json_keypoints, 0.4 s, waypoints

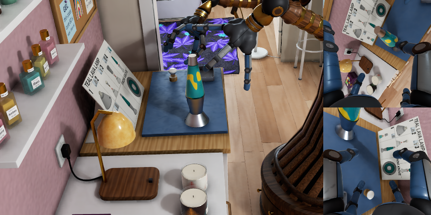R 648 -134 206, 62 45 -64, 62 -78 5, 135, tips 0 -82 179, 73 0 179, 0 73 179, -73 0 179. L 579 230 331, 62 -31 -72, -54 -84 -10, 135, tips 0 82 179, 144 0 159, 0 -73 179, -146 0 158. Base. Camera 886 1554 993, -7 -85 -53, -98 14 -10
{"right": {"points": [573.7, -187.0, 283.4, 600.5, -72.5, 202.0, 696.5, -194.6, 210.5], "thumb": [0.0, -81.6, 179.3], "index": [73.5, 0.0, 179.2], "middle": [0.0, 73.5, 179.2], "ring": [-73.4, 0.0, 179.2]}, "left": {"points": [503.6, 267.3, 417.4, 537.0, 164.9, 323.3, 620.3, 295.1, 339.6], "thumb": [0.0, 81.6, 179.2], "index": [144.4, 0.0, 159.1], "middle": [0.0, -73.5, 179.1], "ring": [-145.8, 0.0, 157.6]}, "base": [0.0, 0.0, 0.000]}

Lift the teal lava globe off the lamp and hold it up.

{"right": {"points": [573.7, -187.7, 282.8, 608.1, -82.7, 202.2, 688.9, -185.6, 209.3], "thumb": [0.0, -65.9, 179.3], "index": [62.5, 0.0, 179.2], "middle": [0.0, 62.5, 179.2], "ring": [-62.4, 0.0, 179.2]}, "left": {"points": [466.8, 212.7, 393.7, 523.3, 112.7, 322.0, 582.4, 223.4, 323.9], "thumb": [0.0, 68.5, 179.2], "index": [146.4, 0.0, 157.6], "middle": [0.0, -54.1, 179.1], "ring": [-145.7, 0.0, 158.0]}, "base": [-0.1, 0.0, 0.000]}
